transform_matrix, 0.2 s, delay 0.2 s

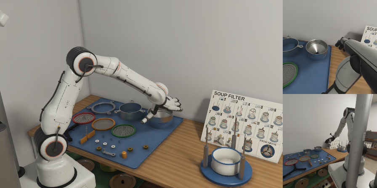R 690 -1 181, -1 42 -91, 100 2 0, 136, tips 21 -52 149, 30 185 147, 6 185 148, -17 186 143, -44 180 115. Base. Camera -416 -1054 1036, 62 66 -42, 71 -70 -4
matrix: -0.020 1.000 -0.012 0.690 0.907 0.023 0.422 -0.001 0.422 -0.003 -0.907 0.181; gripper: 0.136; thumb: 0.021 -0.052 0.149; index: 0.030 0.185 0.147; middle: 0.006 0.185 0.148; ring: -0.017 0.186 0.143; little: -0.044 0.180 0.115
base: 0.000 0.000 0.000

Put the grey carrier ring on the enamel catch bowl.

matrix: -0.019 1.000 -0.012 0.690 0.906 0.023 0.423 -0.001 0.423 -0.003 -0.906 0.181; thumb: 0.021 -0.053 0.149; middle: 0.005 0.185 0.148; little: -0.044 0.179 0.116
base: 0.001 0.065 0.001
